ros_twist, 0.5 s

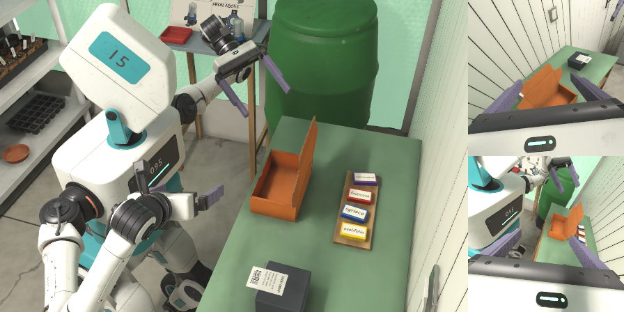R 322 -88 320, -15 82 -55, 94 29 16, 128. L 320 286 322, 81 -34 -48, -45 -88 -15, 128. Base. Camera 805 -673 1105, -39 63 -68, 87 49 -4

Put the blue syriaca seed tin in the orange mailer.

right_twist: {linear: {x: 0.000, y: 0.002, z: 0.000}, angular: {x: 0.00, y: 0.00, z: 0.00}}
right_gripper: {position: 0.128}
left_twist: {linear: {x: -0.001, y: 0.002, z: 0.000}, angular: {x: 0.00, y: 0.00, z: 0.00}}
left_gripper: {position: 0.128}
cmd_vel: {linear: {x: 0.008, y: 0.000}, angular: {z: -0.084}}
